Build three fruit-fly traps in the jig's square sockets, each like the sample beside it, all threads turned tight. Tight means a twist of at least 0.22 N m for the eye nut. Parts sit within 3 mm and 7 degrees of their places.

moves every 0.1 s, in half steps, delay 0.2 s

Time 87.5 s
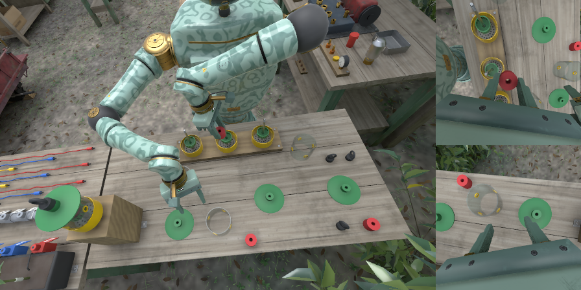C560 R460665288517593466410501457065e391618348 L484641346525596493473500404037e538567358

L500502502
hold
L500500500
hold
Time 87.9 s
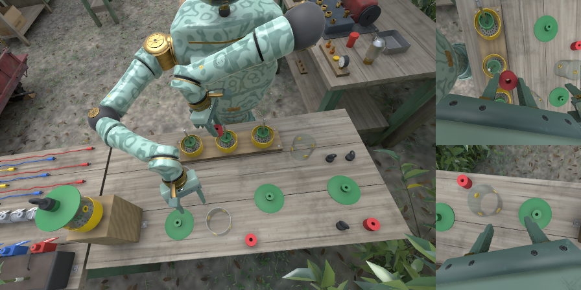C560 R460665288517593466410501457065e391618348 L482641347525597493474500403037e537566358

hold
L510502523
L520506544
L526506552
L524506550502500498500
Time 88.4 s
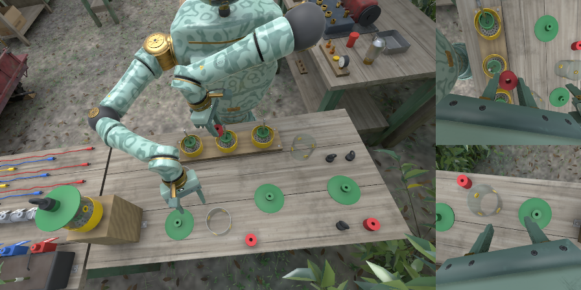C560 R460665288517593466410501457065e391618348 L483641349525597493474500403037e538566358

L515506531
L505508512
L500510502
L500510502
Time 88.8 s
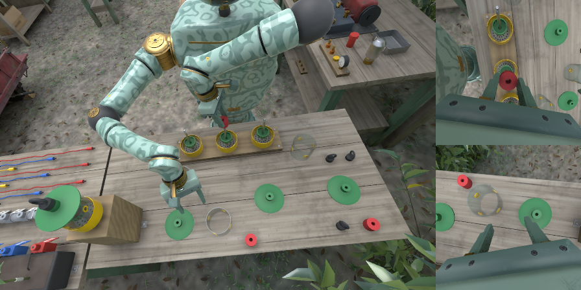C560 R460665288517593466410501457065e391618348 L488643358525597494474500404037e541563359

L500512500
L502516500
L500526502
L500536502
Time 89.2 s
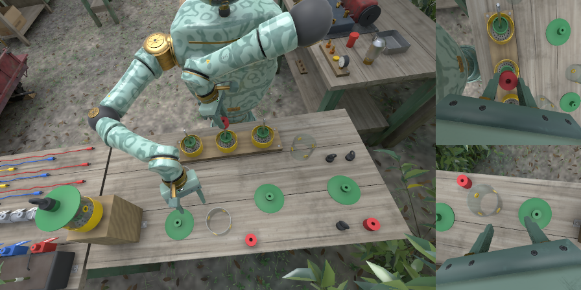C560 R460665288517593466410501457065e391618348 L488645358525597494474501403037e540565359

L500546500
L500554500
L500558502
L500556502
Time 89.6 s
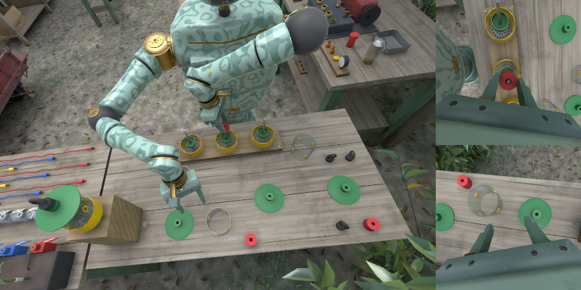C560 R460665288517593466410501457065e391618348 L488654358525597494474501403037e538571356

L500546502
L500534502
L500522500
L500510500
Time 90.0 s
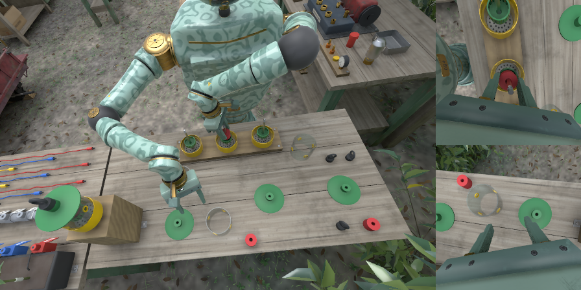C560 R460665288517593466410501457065e391618348 L488665358526597494474501403037e536576353

hold
hold
L502502500500500500519
hold
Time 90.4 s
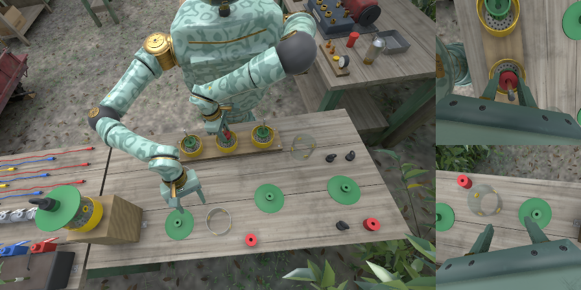C560 R460665288517593466410501457065e391618348 L488667358525597494474501403037e535578353

hold
hold
R510500497498504500500 L500486502
R525500488496510498500 L502466500498502500500
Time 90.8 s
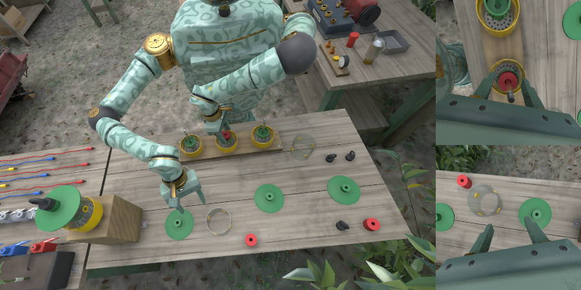C560 R460665288517593466410501457065e391618348 L488668358525597494474501403056e535578353

R544500478492516497500 L517458489498508500500
R561500469490522497500 L541464471500514500500
R572500462488528497491 L564480453502518500500
R576500458486530497500 L581496443500520500500
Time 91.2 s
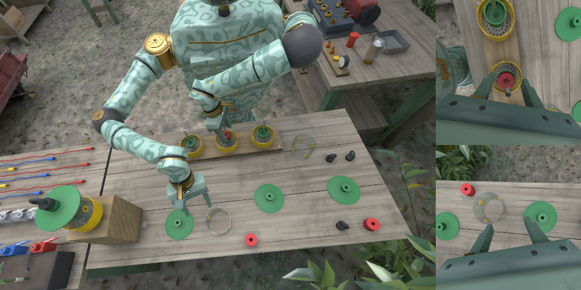C560 R466665284515591461406501465065e396618346 L490661356525596492470500405056e538575354

R576500458486530497500 L588508439500522500500
R576498460486530499500 L588512439500522500500
R578498461484530499500 L588510439500522500500
R578498460484530501500 L588510437498522498500
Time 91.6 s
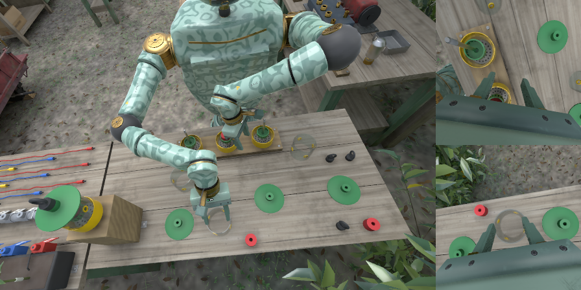C560 R482666276507587452401501486056e412619339 L507661344523597489456501410056e556576351

R576504460484532501500 L588510439498522498500
R572514460486532501500 L588510439498522500500
R559526469486528501500 L588512439500522500500
R538534481488522501500 L588512437500522500500
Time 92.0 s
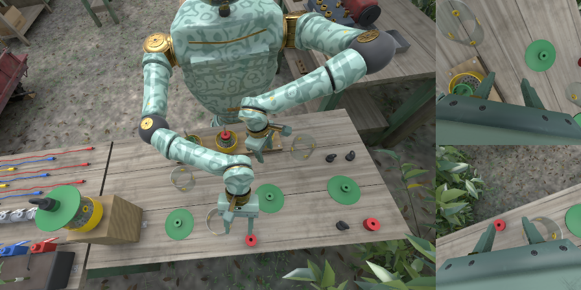C560 R498666267495582443400500509056e436619336 L525663331521597485442500419056e577582352

R517532489492516501500 L586510437498522500500
R504524496494510501500 L586508439498522500500
R502516500 L586510439498522498500
R500508500 L586510437498522498500
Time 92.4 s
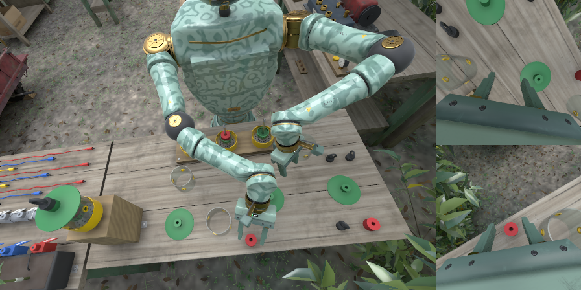C560 R505673263485578439403500524056e455622339 L544666317517597482429500429056e594590357

R498504500 L586510437498522500500
L588510439500522500500e530522523
L586510439498522500500
L586510437498522500500
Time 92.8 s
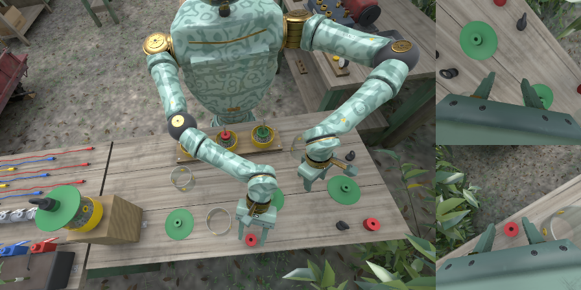C560 R506675263484577438403500525056e456623340 L565669302514597479418500443056e605599364

R500500502 L586512439498524500500
L586510437498524500500
L584508437498522500500
L582508437498522500500
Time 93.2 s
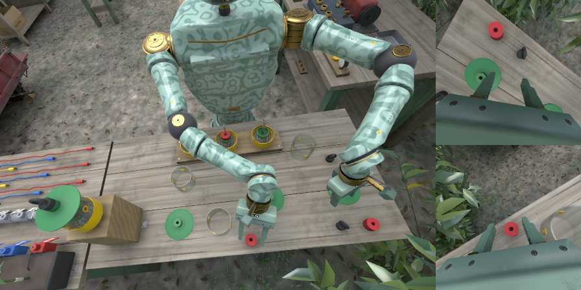C560 R506675263484577438403500525056e456623340 L581671290511597477410499456056e608603366

L573508444498520500500
L556506455498516500500
L537502469498510500500
L520500480498506500500
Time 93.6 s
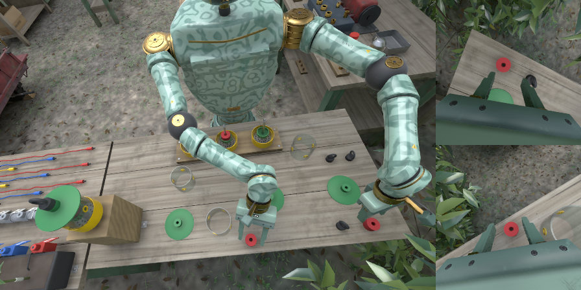C560 R506675263484577438403500525056e456623340 L599673278507597476405499470056e604609363

L507500489498504500500
L502502496
L498502498
hold
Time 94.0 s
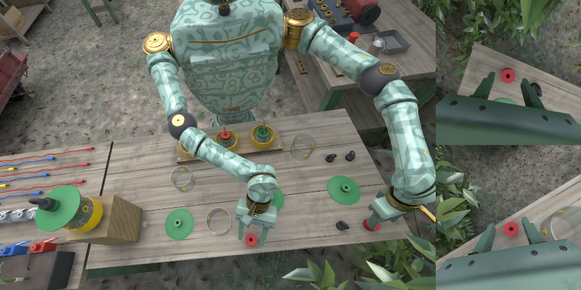C560 R506675263484577438403500525056e456623340 L603674274506597475403499474056e600612360

hold
hold
L500498502
R500508502
R500522502
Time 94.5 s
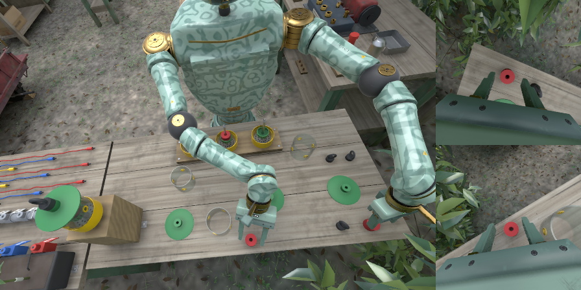C560 R506675263484577438403500525056e456623340 L603674274506597475403499474056e600612360

R498534500
R498538500
R500532502
R500522502
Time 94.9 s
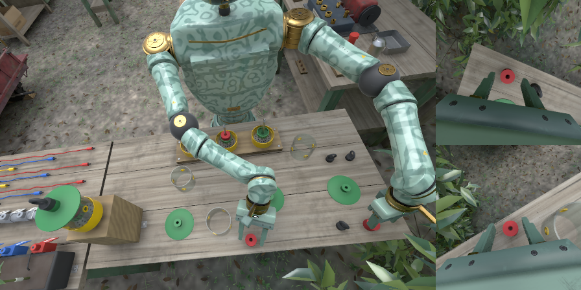C560 R506679263484577438403500525056e458625341 L603674274506597475403499474056e600612360

R500514500
hold
R500502502
hold
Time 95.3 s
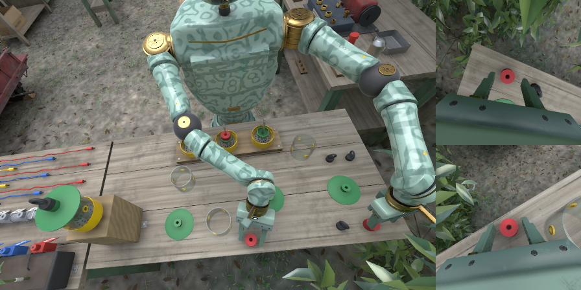C560 R506685263484577438403500525056e459627342 L603674274506597475403499474056e600612360

R500500502500500500478
hold
hold
hold
